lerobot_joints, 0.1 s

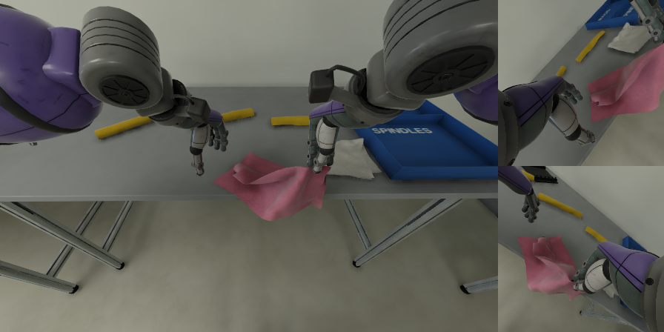R joints 137 52 -87 134 79 -89 80, 427 -125 1004, -14 0 -99, 99 3 -14, 0, tips 15 35 126, 22 48 125, 4 48 126, -13 47 122. L joints 127 48 -84 126 71 -79 60, 468 81 978, -7 3 -100, -93 36 7, 72, tips 15 -3 124, 21 -90 126, 4 -90 125, -12 -91 121. Torso joints 358. Base. Head 0 46. Camera 188 0 1238, 70 0 -72, 0 -100 0
{"right_j1.pos": 137.4, "right_j2.pos": 52.5, "right_j3.pos": -87.3, "right_j4.pos": 133.6, "right_j5.pos": 78.9, "right_j6.pos": -89.0, "right_j7.pos": 79.6, "right_grip.pos": 0, "right_thumb_x.pos": 14.6, "right_thumb_y.pos": 34.8, "right_thumb_z.pos": 125.7, "right_index_x.pos": 22.1, "right_index_y.pos": 48.0, "right_index_z.pos": 124.8, "right_middle_x.pos": 3.6, "right_middle_y.pos": 47.8, "right_middle_z.pos": 126.2, "right_ring_x.pos": -12.7, "right_ring_y.pos": 47.2, "right_ring_z.pos": 121.7, "left_j1.pos": 127.1, "left_j2.pos": 47.5, "left_j3.pos": -84.0, "left_j4.pos": 126.3, "left_j5.pos": 71.2, "left_j6.pos": -78.7, "left_j7.pos": 59.6, "left_grip.pos": 75, "left_thumb_x.pos": 15.1, "left_thumb_y.pos": -3.1, "left_thumb_z.pos": 124.1, "left_index_x.pos": 21.4, "left_index_y.pos": -90.4, "left_index_z.pos": 125.6, "left_middle_x.pos": 3.9, "left_middle_y.pos": -90.2, "left_middle_z.pos": 125.2, "left_ring_x.pos": -12.5, "left_ring_y.pos": -90.8, "left_ring_z.pos": 121.4, "t1.pos": 357.6, "forward.pos": 0.0, "left.pos": 0.0, "turn_left.pos": 0.0, "pan.pos": 0.0, "tilt.pos": 45.9}

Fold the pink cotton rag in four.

{"right_j1.pos": 137.4, "right_j2.pos": 52.5, "right_j3.pos": -87.2, "right_j4.pos": 133.6, "right_j5.pos": 78.9, "right_j6.pos": -89.0, "right_j7.pos": 79.6, "right_grip.pos": 1, "right_thumb_x.pos": 16.2, "right_thumb_y.pos": 48.7, "right_thumb_z.pos": 121.7, "right_index_x.pos": 20.8, "right_index_y.pos": 42.7, "right_index_z.pos": 122.8, "right_middle_x.pos": 4.1, "right_middle_y.pos": 43.7, "right_middle_z.pos": 124.1, "right_ring_x.pos": -12.7, "right_ring_y.pos": 47.9, "right_ring_z.pos": 121.6, "left_j1.pos": 125.4, "left_j2.pos": 46.3, "left_j3.pos": -84.2, "left_j4.pos": 124.7, "left_j5.pos": 69.3, "left_j6.pos": -75.2, "left_j7.pos": 55.4, "left_grip.pos": 75, "left_thumb_x.pos": 15.4, "left_thumb_y.pos": -3.5, "left_thumb_z.pos": 124.0, "left_index_x.pos": 21.3, "left_index_y.pos": -90.5, "left_index_z.pos": 125.6, "left_middle_x.pos": 3.9, "left_middle_y.pos": -90.0, "left_middle_z.pos": 125.1, "left_ring_x.pos": -12.6, "left_ring_y.pos": -90.4, "left_ring_z.pos": 121.8, "t1.pos": 357.6, "forward.pos": 0.0, "left.pos": 0.1, "turn_left.pos": 0.0, "pan.pos": 0.0, "tilt.pos": 45.7}
